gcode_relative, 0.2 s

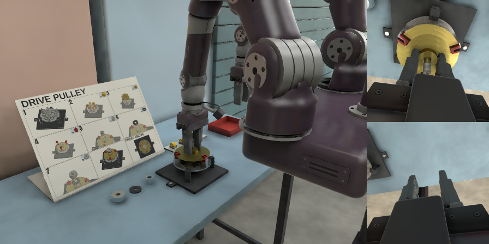R 375 -203 1037, 0 0 -100, 1 -100 0, 40. L 387 46 931, -1 0 -100, 0 -100 0, 34. Base. Camera -162 676 1344, 64 -68 -36, -73 -68 0

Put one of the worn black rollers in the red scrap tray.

T2 G91 G1 X0.5 Y0.6 Z23.6 A0.0 B0.0 C0.0 S0.4
